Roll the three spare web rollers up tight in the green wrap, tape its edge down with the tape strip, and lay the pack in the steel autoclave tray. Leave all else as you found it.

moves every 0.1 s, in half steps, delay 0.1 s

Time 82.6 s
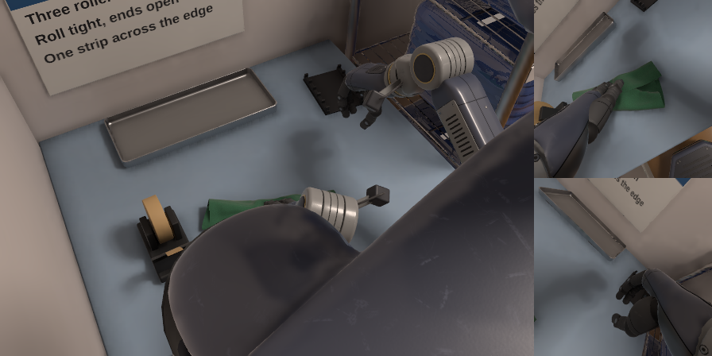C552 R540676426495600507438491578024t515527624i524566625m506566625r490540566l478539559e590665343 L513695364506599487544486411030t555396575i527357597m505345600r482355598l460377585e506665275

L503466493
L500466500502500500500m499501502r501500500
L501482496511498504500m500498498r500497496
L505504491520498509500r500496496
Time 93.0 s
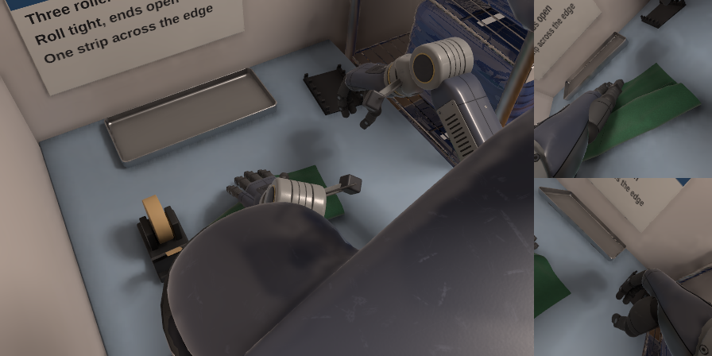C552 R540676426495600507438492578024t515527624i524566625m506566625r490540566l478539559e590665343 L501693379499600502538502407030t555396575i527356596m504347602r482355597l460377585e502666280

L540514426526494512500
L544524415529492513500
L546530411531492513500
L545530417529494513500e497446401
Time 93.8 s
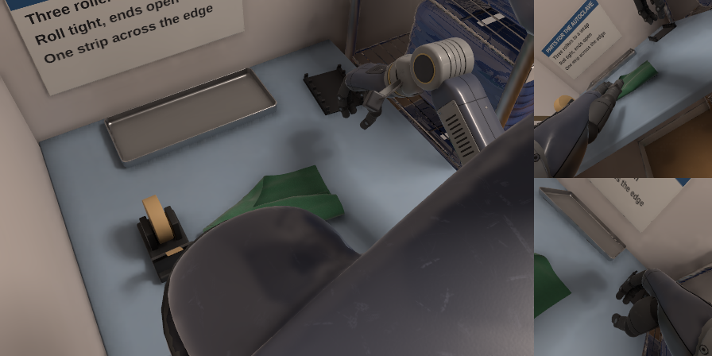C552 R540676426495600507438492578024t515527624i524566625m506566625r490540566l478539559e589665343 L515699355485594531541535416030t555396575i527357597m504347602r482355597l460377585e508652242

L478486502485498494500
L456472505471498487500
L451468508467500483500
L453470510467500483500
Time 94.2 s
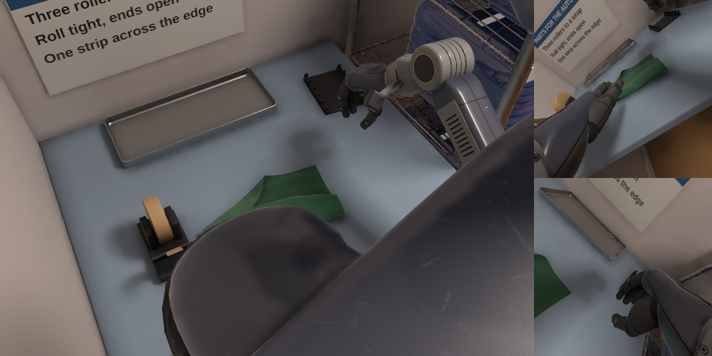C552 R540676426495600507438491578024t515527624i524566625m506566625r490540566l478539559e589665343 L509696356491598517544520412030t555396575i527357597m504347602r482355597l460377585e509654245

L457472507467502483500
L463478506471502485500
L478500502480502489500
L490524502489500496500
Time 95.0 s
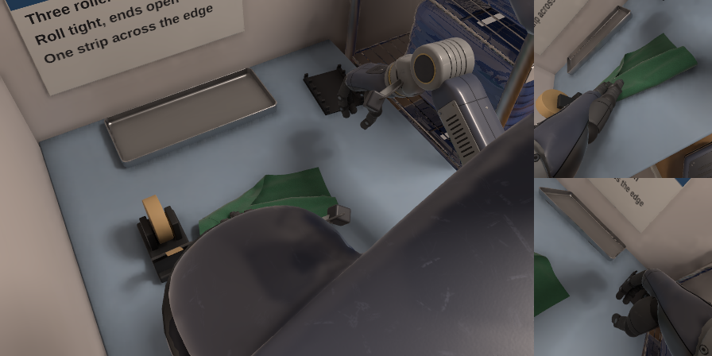C552 R540676426495600507438491578024t515527624i524566625m506566625r490540566l478539559e590665343 L496695360504600491544490411031t555396575i527357597m504345600r482355597l460377585e508663265

L470506536
L469504534m500503503
L469504534
L469504534
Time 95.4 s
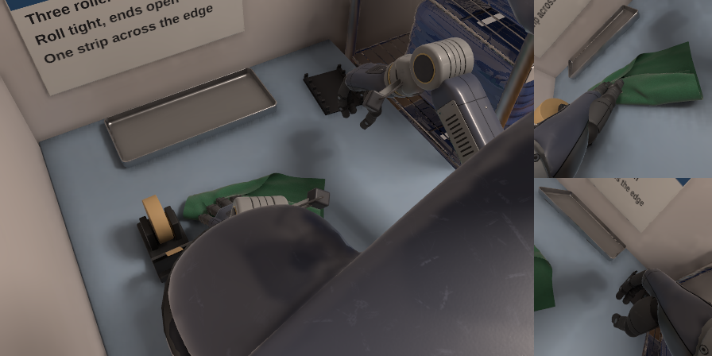C552 R540676426495600507438491578024t515527624i524566625m506566625r490540566l478539559e589665343 L490696368504600491544491410031t555396575i527357597m505345600r482355597l460377585e505665273

L469504534m499504504
L473500531
L485478519m499504504
L501458504500500500500
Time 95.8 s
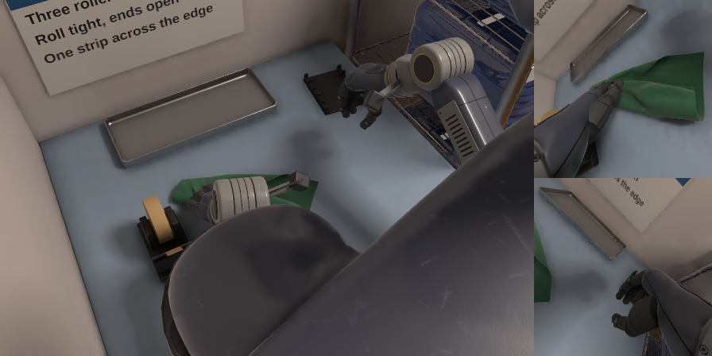C552 R540676426495600507438491578024t515527624i524566625m506566625r490540566l478539559e589665343 L483695375504600491544490411029t555396575i527357597m505347602r482355597l460377585e502666282

L522466486509500503500m500500501
L544488470515500508500m500498499
L562510457522498510500m500498498
L569524450527498514500
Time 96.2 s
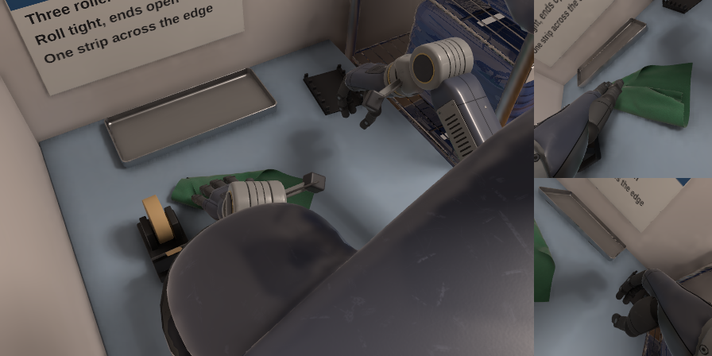C552 R540676426495600507438491578024t515527624i524566625m506566625r490540566l478539559e590665343 L491691371499600502545502410029t555396575i527357597m504347603r482355597l460377585e505665272

L572530447529500515500
L572530449529500513500
L572530449529500513500
L569528452529502513500
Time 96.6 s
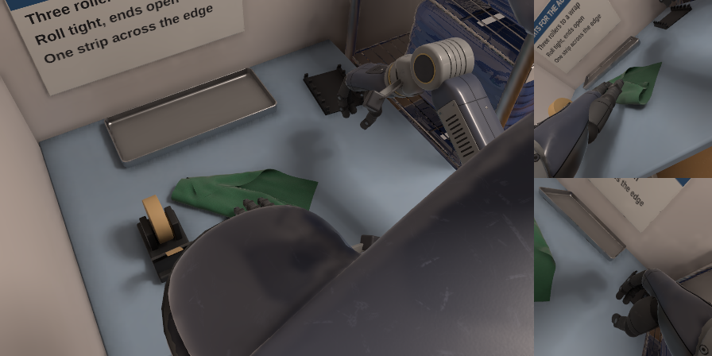C552 R540676426495600507438491578024t515527624i524566625m506566625r490540566l478539559e589665343 L505696362489597521544523413029t555396575i527357597m504347602r482355597l460377585e509658253

L546518470517502507500
L518506489
hold
L498500500500500500500
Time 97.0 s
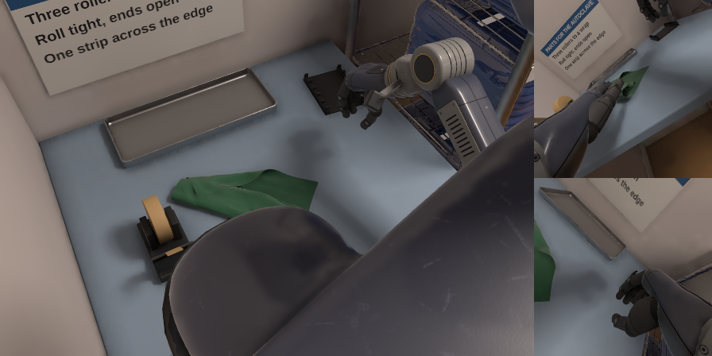C552 R540676426495600507438491578024t515527624i524566625m506566625r490540566l478539559e589665343 L513699357485594531542534416029t555396575i527357597m504347602r482355597l460377585e511652243

L498500498
hold
L500498498
L491480506491504497500
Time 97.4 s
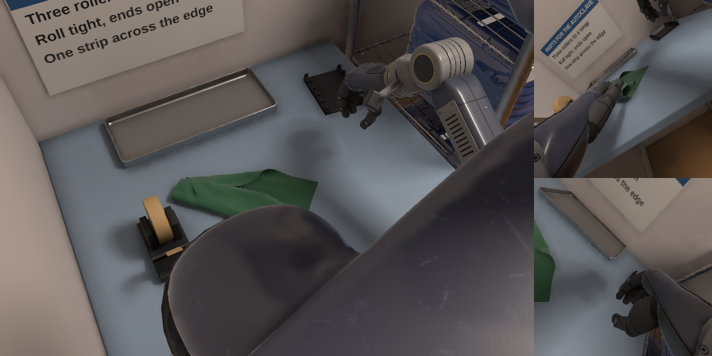C552 R540676426495600507438491578024t515527624i524566625m506566625r490540566l478539559e589665343 L513699357485594531541534416029t555396575i527357597m504347602r482355597l460377585e511652243

L484460513483508495500
L483452517480512491500
L485450517478512492500
L485450517478512492500
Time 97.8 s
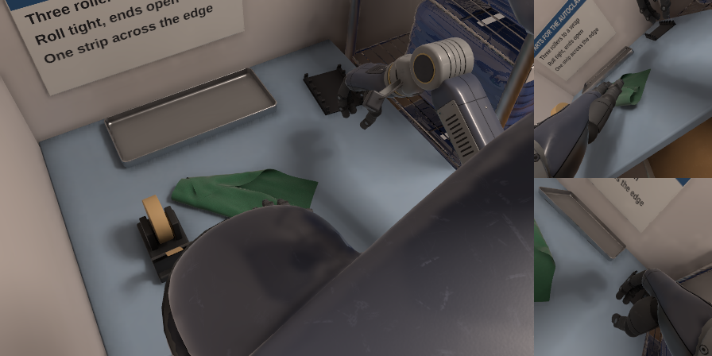C552 R540676426495600507438491578024t515527624i524566625m506566625r490540566l478539559e589665343 L509690360492598518536520409029t555396575i527357597m504347602r482355597l460377585e509657250

L486452515480512491500
L493468509487510494500
hold
hold
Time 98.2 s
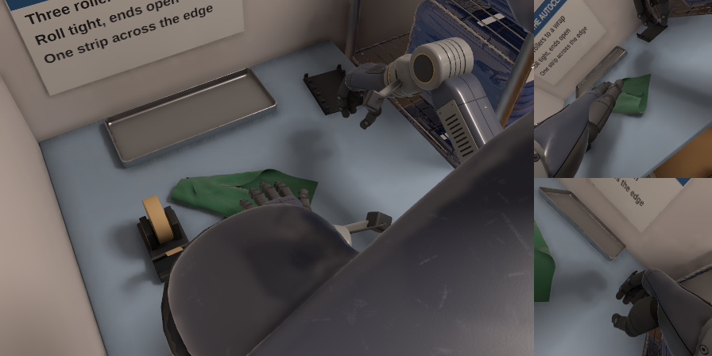C552 R540676426495600507438491578024t515527624i524566625m506566625r490540566l478539559e589665343 L507683363497600508531509405029t555396575i527357597m504347602r482355597l460377585e507661260

hold
Lt502501500i500501502
Lt517516509i499508509m501505505r500506507l500501501
Lt522544527i499518517m501518515r502540522l501515511
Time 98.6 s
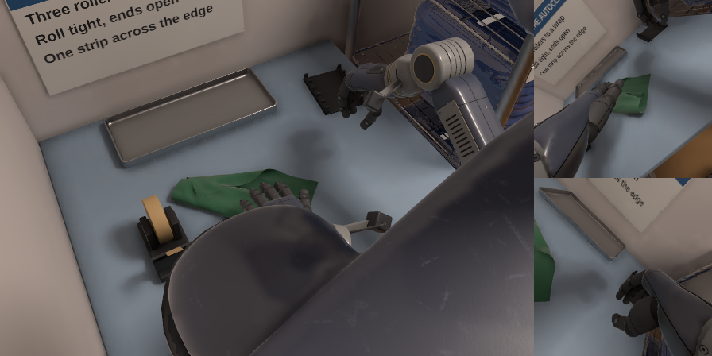C552 R540676426495600507438491578024t515527624i524566625m506566625r490540566l478539559e590665343 L507683362497600508531509405030t557397575i526357598m504347602r482356598l460377585e507661260

Lt504572542i498531523m502530518r505586509l510557516
Lt463589541m502532516r507594466l517579488
Lt439576523i499514508m501525509r506560447l515563462
Lt451544506i499509504m500517504l512525463
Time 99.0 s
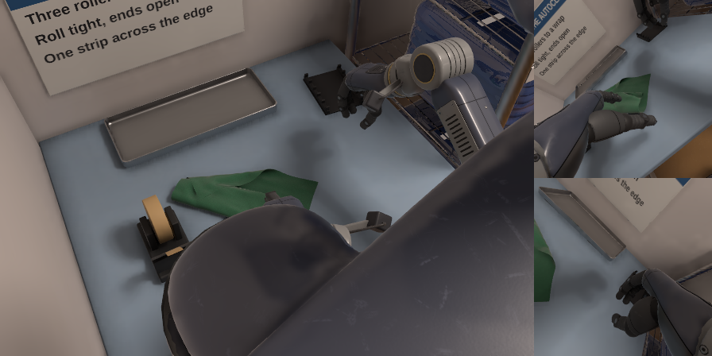C552 R540676426495600507438491578024t515527624i524566625m506566625r490540566l478539559e589665343 L507684362497600508531509405081t554480623i524387621m506380622r489454592l469451591e507661260

Lt479521497l505501482
Lt492507498r500500496l502500494
Ll502500496
Lt497495501i500505502m500504501l500501498
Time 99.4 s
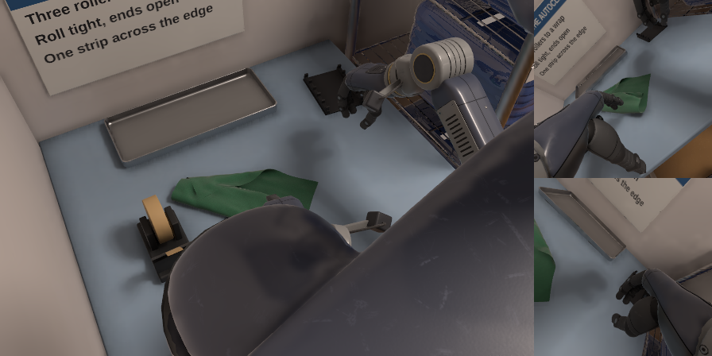C552 R540676426495600507438491578024t515527624i524566625m506566625r490540566l478539559e589665343 L507684362497600508531509405096t517511623i524394624m506393625r490460566l479461561e507661260

L490500510500508500500t499485501i500515501m500512500
L478500526498518500500t500485501m500513500
L473500535498524500500i500510500m500512500
L472502537498524500500i500503500m500505500
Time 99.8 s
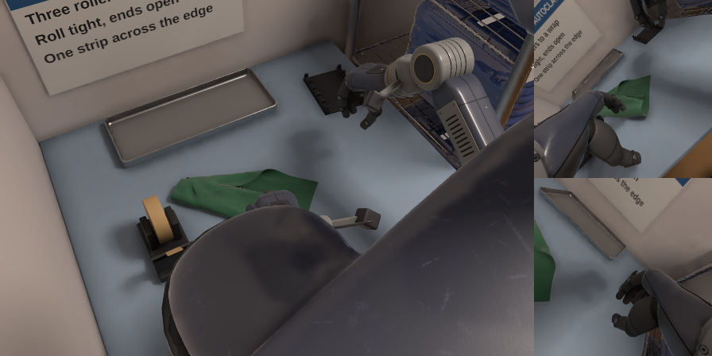C552 R540676426495600507438491578024t515527624i524566625m506566625r490540566l478539559e589665343 L504684366498600508522508403076t515497625i524408625m506405625r490460566l478461560e507662263

L472500537498524500500i500501500m500501500
L472500535498524500500t500494500i500503500m500502500l501500499
L472500535498524500500t500499500i500500499
L472500535500524500500t500496500i500501500m500503500
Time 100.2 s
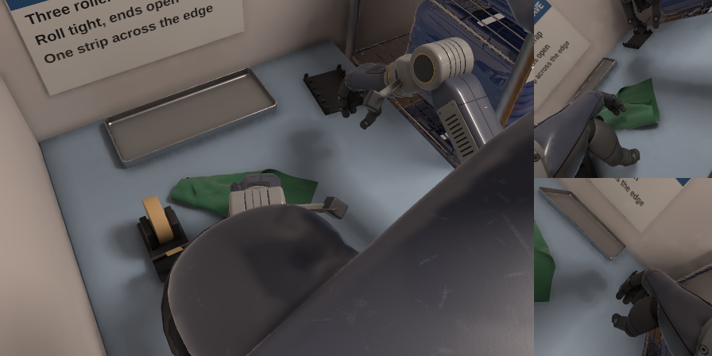C552 R540676426495600507438491578024t515527624i524566625m506566625r490540566l478539559e589665343 L498684375499600506504506400068t515493625i524411626m506409625r490460566l479461560e505665274

L472500535500526500500t500502500
L472500535498524500500
L472500537498524500500
L472500537498524500500
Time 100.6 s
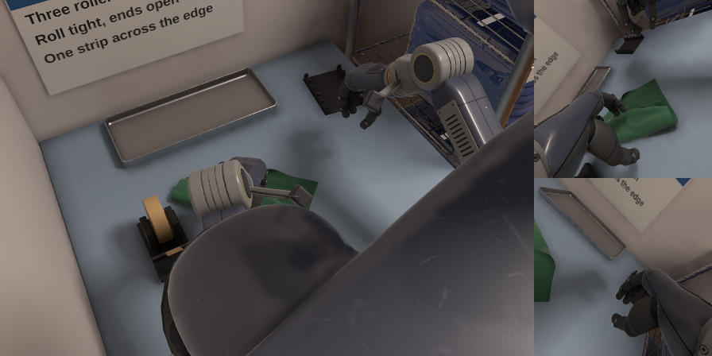C552 R540676426495600507438491578024t515527624i524566625m506566625r490540566l478539559e590665343 L491684383500600505485505401068t515494625i524412626m506411625r490460566l479461559e501666286

L473500535498524500500t500501500
L473500533498524500500
L481500521500516500500
L493498507
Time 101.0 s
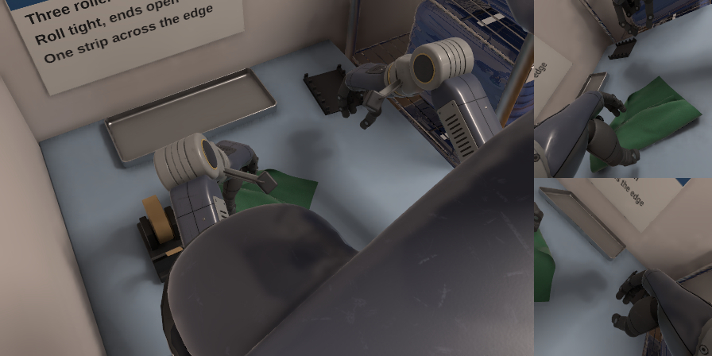C552 R540676426495600507438492578024t515527624i524566625m506566625r490540566l478539559e590665343 L485685391501600503466503406068t515495625i524412626m506411625r490460566l479461559e494665299

L500498500500500500500
L502498498
L502500498
L502514498
